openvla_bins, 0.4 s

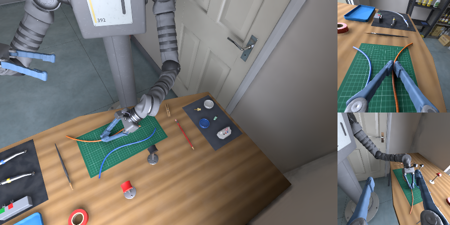R -430 -165 650, 89 14 44, 26 63 -73, 124. L -279 109 798, -80 56 22, -42 -78 46, 1. Camera 1620, 7 -54 -84

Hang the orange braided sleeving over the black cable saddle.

128 128 128 128 128 128 255 130 116 110 128 128 128 0
